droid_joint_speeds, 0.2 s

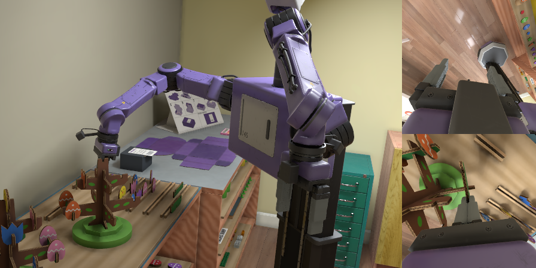R joints 107 68 58 106 64 77 15, 509 -340 949, 16 0 -99, 3 -100 0, 5. L joints 155 -14 -57 118 53 -75 -48, 333 484 1149, 0 0 -100, 0 -100 0, 94. Torso joints 816. Base. Camera 922 1194 1560, -44 -86 -27, -90 44 6

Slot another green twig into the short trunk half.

[-0.06, 0.01, -0.02, 0.01, -0.05, -0.12, 0.08, 1.00, 0.00, 0.00, 0.00, 0.00, 0.00, 0.00, 0.00, 0.00, 0.000, 0.000, 0.000, 0.00]
